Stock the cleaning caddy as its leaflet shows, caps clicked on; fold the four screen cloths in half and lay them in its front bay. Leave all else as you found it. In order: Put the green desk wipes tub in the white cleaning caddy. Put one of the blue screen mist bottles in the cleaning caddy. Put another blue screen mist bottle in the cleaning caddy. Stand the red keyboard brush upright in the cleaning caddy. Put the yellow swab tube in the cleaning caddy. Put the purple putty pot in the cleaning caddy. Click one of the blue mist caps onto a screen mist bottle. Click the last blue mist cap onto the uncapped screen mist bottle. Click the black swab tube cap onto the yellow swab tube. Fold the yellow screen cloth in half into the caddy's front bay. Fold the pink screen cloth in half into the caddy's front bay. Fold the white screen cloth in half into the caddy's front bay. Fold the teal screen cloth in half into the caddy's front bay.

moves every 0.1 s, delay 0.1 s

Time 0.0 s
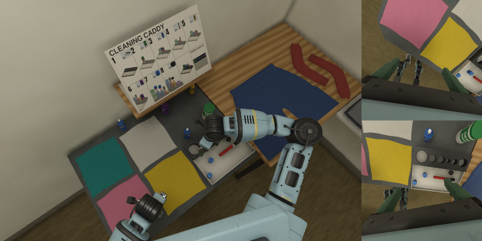C566 R530737325500600500554500584110e607676317 L474743256500600500553500584110e440697186

hold
B501498496
B503492485
B506484471
B508477458
B510471448
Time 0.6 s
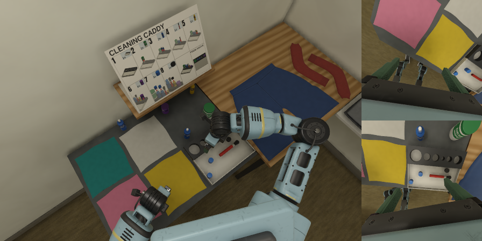C566 R542737333500600500560500580110e618676319 L481743268500600501560499580110e442697201

B511468441
B511467439
B511468440
B510471446
B508476455
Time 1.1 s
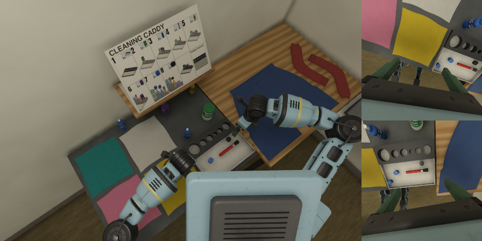C566 R581737349500600500576500565110e652676319 L507743299500600500576500565110e454697242

B506482468
B504490482
hold
hold
hold
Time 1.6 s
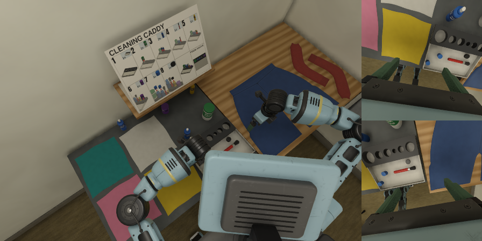C566 R592737352500600500580500560110e661676318 L515743307500600500580500560110e459697254

hold
hold
hold
hold
hold
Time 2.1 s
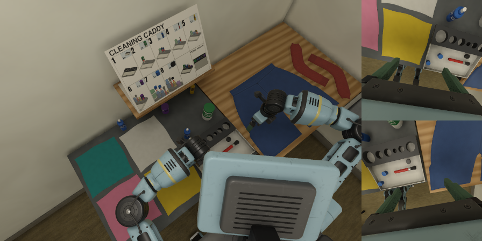C566 R592737352500600500580500560110e661676318 L515743307500600500580500561110e459697254

R500505500e499503500 L500505500e500513502
R500513500e499510501 L500513500e500531504
R500521500499500499500e499519502 L500522500499500499500e501544505
R500525500e500524503 L500525500e501546505
R500525500e501525502 L500525500e502542505
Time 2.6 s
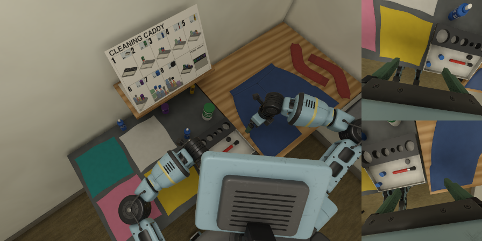C566 R592745352501600499580500560110e661683319 L515752307501600499580499561110e459713255

R500521500e501524501 L500521500e502536504
R500519500e501523500 L500519500e502532504
R500520500e502524500 L500520500e502533504
R500521500e502525501 L500521501e503534504
R500520500e502525501 L500521501501500501500e504535503
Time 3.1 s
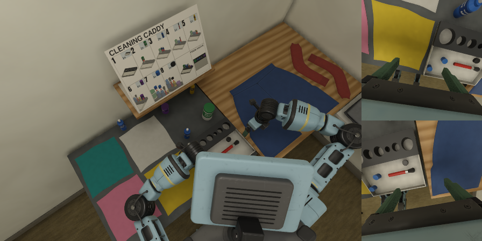C566 R592757352501600499580500560110e661696319 L515763307501600500580499561110e460732257

R500518501501500501500e502522500 L500517500e505533504
R500512501e502519499 L500512499e506529504
R500504500 L499504500e505518503
hold
L500500500
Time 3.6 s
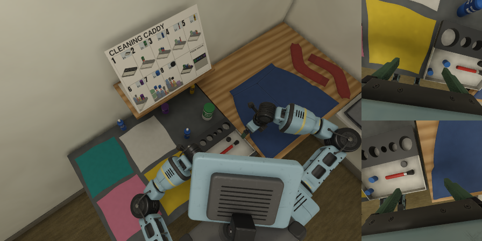C566 R592761352500600500580500560110e662704319 L515768307500600501580499561110e462744259

hold
hold
R496501503501500501500 L495500497500504500500e492494497
R491502507502500501500 L489499493500509500500e483487493
R485502510503500502500 L483497488500513500500e477484489
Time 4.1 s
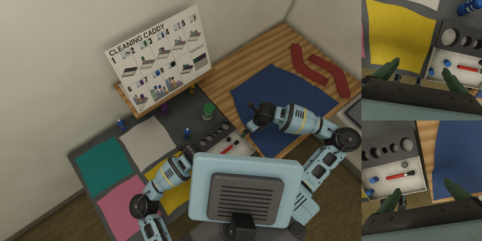C566 R590762354499600501580500560110e661702320 L513768305500600500583500556110e459742257

R482503512503500503497 L479496485500517500500e474484485
R481503513504500503500 L478496484500518500500e473483483
R481503514504500503500 L478496484500518500500e473482481
R481502514504500503500 L478497484499518500500e476483481
R481502514504500503497 L477496485499518500500e478482480
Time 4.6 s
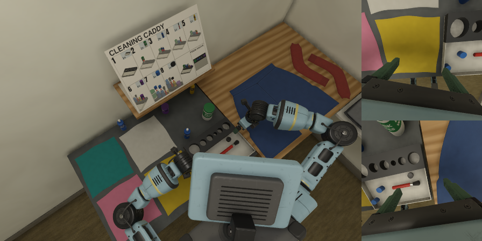C566 R580763361494600508580500560107e653695324 L502766297500600501597500526110e445732248

R481503514504500503500 L477496485500518500500e478482478
R481502514505500504500 L478496485500518500500e479483477
R481502514505500504500 L478497484500518500500e481484477
R481502514504500503500 L478496484500518500500e482483476
R481503514504500503500 L478496484499518500500e484489477
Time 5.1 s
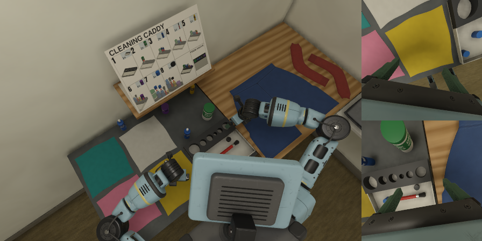C566 R570765368488598516580500560104e644690328 L490764289500600501600500492110e434723236

R480502514504500503496 L478496485499518500500
R481502514504500503500 L478497485500518500500
R481502514504500503496 L477497485500518500500e487496476
R481502514504500503500 L477496484500518500500e488493475
R481502514505500504500 L478496484500518500500
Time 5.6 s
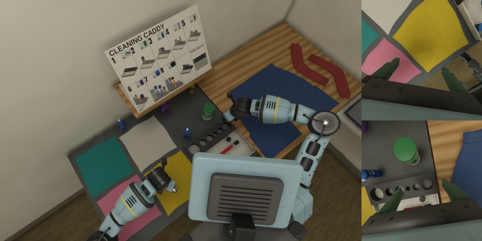C566 R559766376483596522580500560099e635688332 L477762280500600501592500460110e427721223

R481502514505500504500 L478496485500518500500
R481503513504500503497 L478497485499518500500
R481502514504499503500 L478496485499518500500
R482502514504500503500 L478496485500517500500
R483502512504500503500 L480497486500516501500
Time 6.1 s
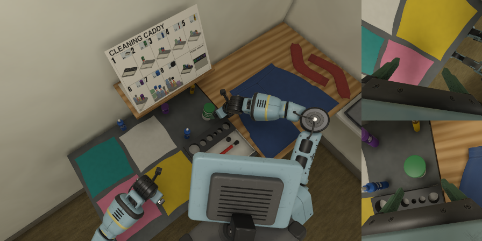C566 R549767383477593530580500560096e627688335 L466760272501600500573500432110e422722210

R485501510503500502500 L483498487500514501500
R489501508502500502500 L487498491500511500500
R492501506502500502500 L491498494500507500500
L496499497500503500500
R499500501 L499500499500501500500
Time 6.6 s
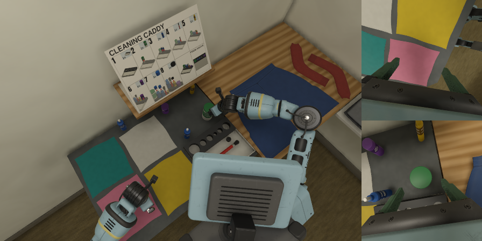C566 R544768387474591533580500560096e622688336 L459759268500600501560500420110e421723203

hold
hold
R499505502500500500497
R497511505500500500492
R495518507
R493521509500500500496
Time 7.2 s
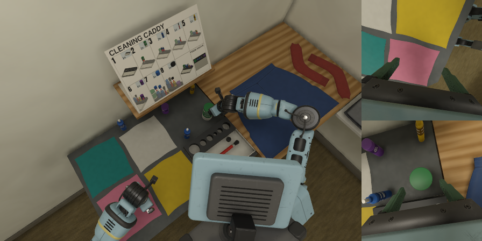C566 R543771388474591533580500560088e620690338 L459759268500600501560500420110e421723203

R493523509
R493522509501500500497
R494520508e489512507
R494517507e493517508
R496513506 L500500500
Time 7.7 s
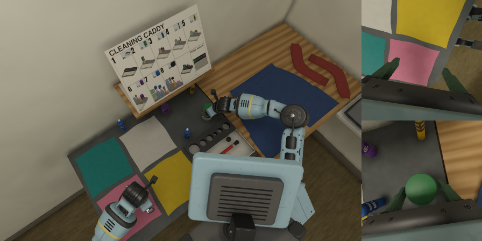C566 R539782393475591534580500560081e613697342 L459759268500600501560500420110e421723203

R498510504
hold
hold
hold
R500500500
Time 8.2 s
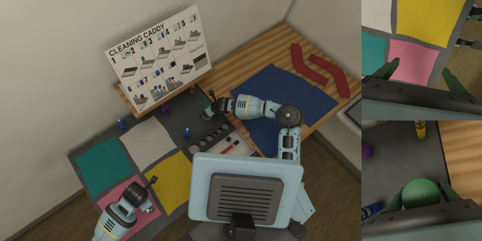C566 R539786394475590534580500560081e612699342 L459759268500600501560500420110e421723203

R500500500500500500496
hold
R500500500500500500496
hold
R500500500500500500496
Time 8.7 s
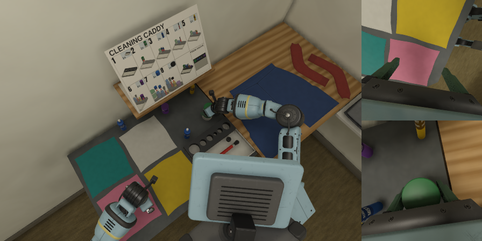C566 R539786394475590534580500560073e612699343 L459759268500600501560500420110e421723203

hold
R500500500500500500496
hold
R500500500500500500496
hold
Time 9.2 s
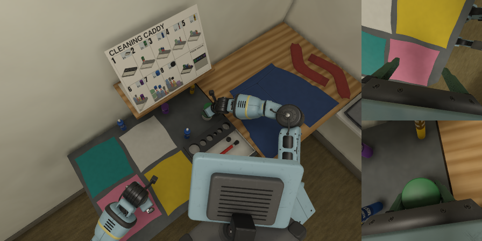C566 R539786394475590534580500560063e612699342 L459759268500600501560500420110e421723203

R500500500500500500496
hold
R500500500500500500496
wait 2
R500492500
R500482500
R500471499
R500467494
R500472484
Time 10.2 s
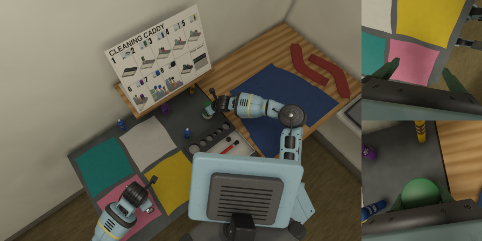C566 R539777394474590534580500560063e615694340 L459759268500600500560500420110e421723203

R500482473
R500492466
R499497463
R499500463
R499501463499500499500
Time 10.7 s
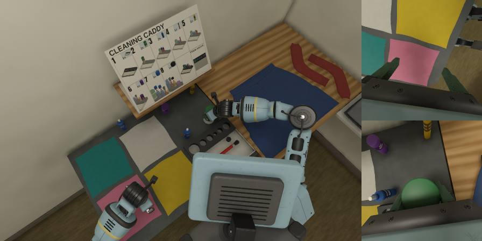C566 R538770378474590535580500560063e619687336 L459759268500600500560500420110e421723203

R498500462e502494496
R496500462e504501500
R491500465e497502502
R486501467e488501503
R479501470e482505506
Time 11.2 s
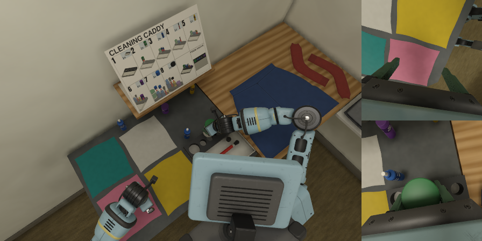C566 R535770358475591534580500560063e618686336 L459759268500600501560500420110e421723203

R475501472e477511509
R473501473e476513510
R474502474e475516510
R476502477e476515508
R480504480e478513506
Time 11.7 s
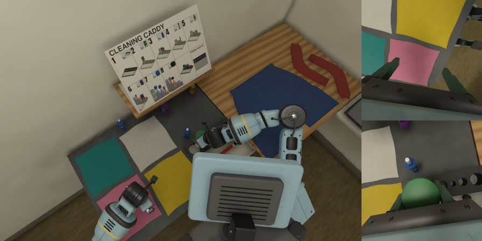C566 R522771343475591534580500560063e605693341 L459759268500600500560500420110e421723203

R487507488e484513505
R494509495e493512505
R499506499e498508503
hold
R500500499
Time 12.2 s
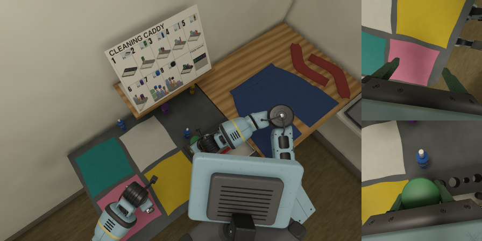C566 R518774339475591534580500560063e600698343 L459759268500600501560500420110e421723203

hold
hold
R499501501
R498503501e500508503
R498505501e500512504
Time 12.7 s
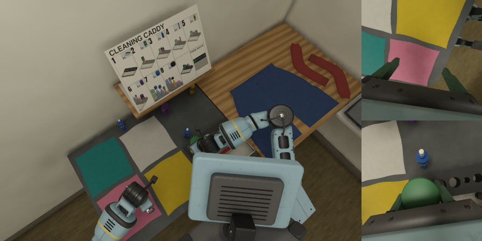C566 R517775339475591534580500560063e600699343 L459759268500600501560500420110e421723203

R499505501e500510503
R499505500e499507502
R500505500
R500505500
R500505500
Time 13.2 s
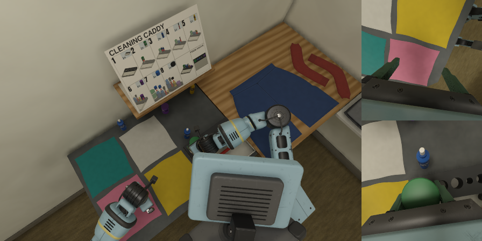C566 R517778339475591534580500560063e600703344 L459759268500600501560500420110e421723203

R500506500
R500506500
R500505500
R500505500501499500500
R500506500
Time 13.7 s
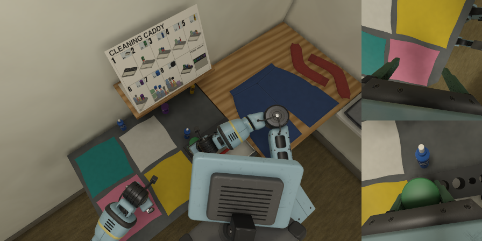C566 R517781339475591534580500560063e599704345 L459759268500600501560500420110e421723203

R500506499500500500500
R500505499
R500505500e500508502
R500505500e502511503
R500505500e503510503
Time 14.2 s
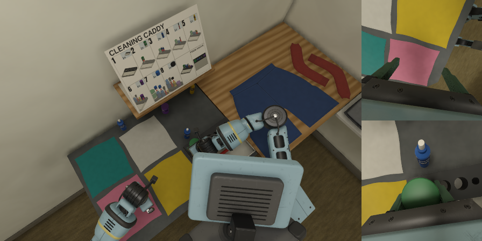C566 R517784339475591534580499560063e599707345 L459759268500600501560500420110e421723203

R500506500e500511502
R500500500e498497499
Re499495499
hold
hold
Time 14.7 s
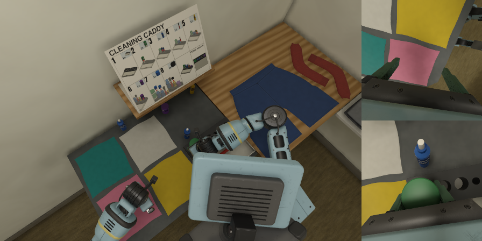C566 R517784339475591534580499560063e599708345 L459759268500600501560500420110e421723203

hold
hold
R500500500500500500522
hold
hold
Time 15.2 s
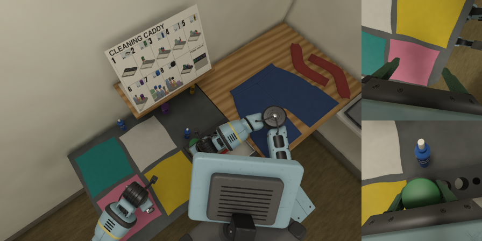C566 R517784339475591534580500560085e599708345 L459759268500600501560500420110e421723203

hold
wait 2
R500489499
R501477499
R501464499
R501460500500499500500
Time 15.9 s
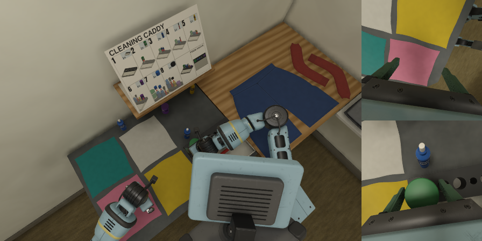C566 R517778339475591534580500560085e601703344 L459759268500600501560500420110e421723203

R500470503500493500500
R499485506500487500496
R498495508500483500500
R497498508500482500500e513509502
R497500508500482500500
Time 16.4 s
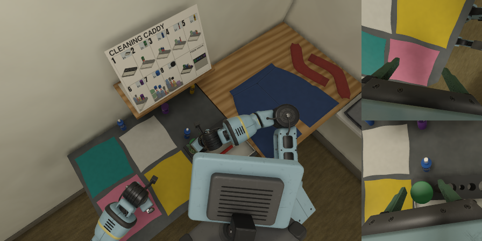C566 R516766341468590529566500575081e608701344 L459759268500600501560500420110e421723203

R496501509500482500496
R497501509500482500500
R497501509500482500500
R497501509500481500500
R497501509500481500495
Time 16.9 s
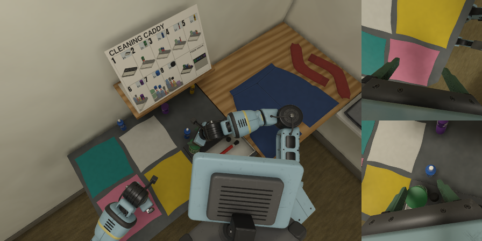C566 R515767346461591516538500593077e612704344 L459759268500600501560500420110e421723203

R498501509500482500500
R498500509500482500500
R498500509500482500500e501509502
R498501509500481500496e498512503
R498501509500481500500
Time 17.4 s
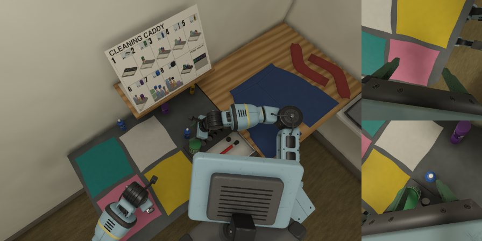C566 R514767351458591502505500600068e613709345 L459759268500600501560500420110e421723203

R498501509500482500500
R498501509500482500500
R498501509500482500496
R499501509501481500500
R499501509501481500500
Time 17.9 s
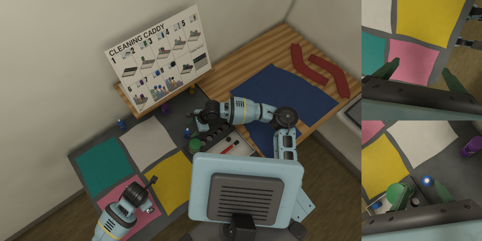C566 R513768356459590487471500596064e610713346 L459759268500600501560500420110e421723203

R499501508500482500500
R499501507500483500496
R499504507500485500500
R499506507501488500500
R499510504501493499500
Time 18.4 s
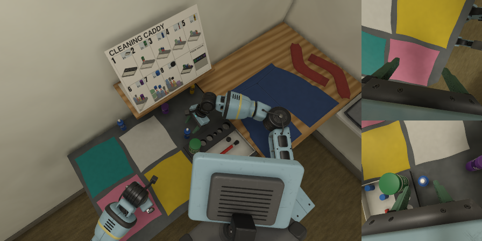C566 R513769360465590475443500582060e604716347 L459759268500600501560500420110e421723203

R499513502
R499510501500500500500
hold
R500500500
hold
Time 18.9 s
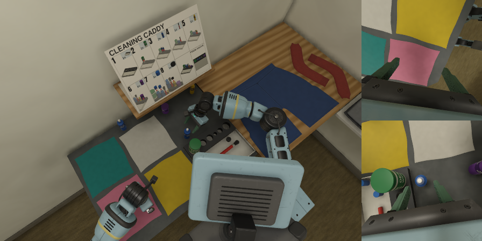C566 R512773361466591474440500580060e602717347 L459759268500600501560500420110e421723203

R500501500
R498506498
R495513496500500500496
R493520495
R491525494
R492525493500500500497e492514501
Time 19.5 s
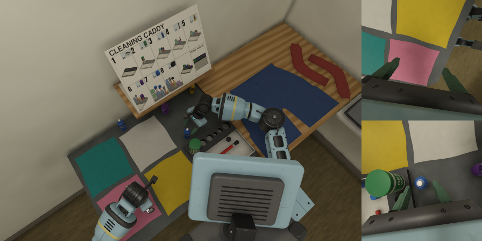C566 R510780359466591475440500580056e600720347 L459759268500600501560500420110e421723203

R493521494
R494516496
R495510498
R498506499
hold
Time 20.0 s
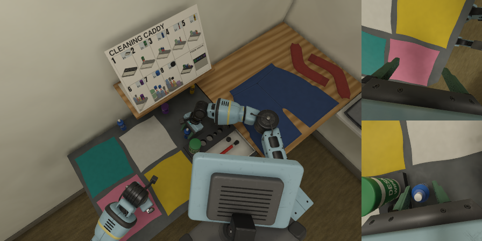C566 R507789357466591475440500580053e597724347 L459759268500600501560500420110e421723203

hold
hold
R500500500500500500496
hold
R500500500500500500496
R500500500500500500496
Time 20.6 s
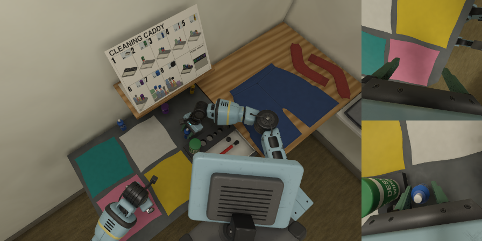C566 R507789357466591475440500580046e597724347 L459759268500600501560500420110e421723203

R500500500500500500496
R500500500500500500496
R500500500500500500496
R500500500500500500496
R500500500500500500496
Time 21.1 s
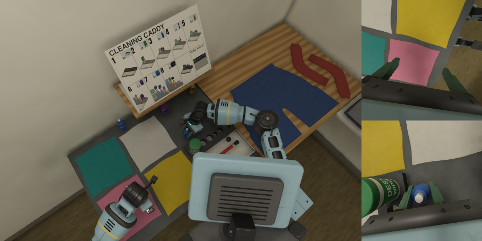C566 R507789357466591475440500580037e597724347 L459759268500600501560500420110e421723203

R500500500500500500496
hold
R500500500500500500496
hold
R500500500500500500505
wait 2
R501492501
R502484501
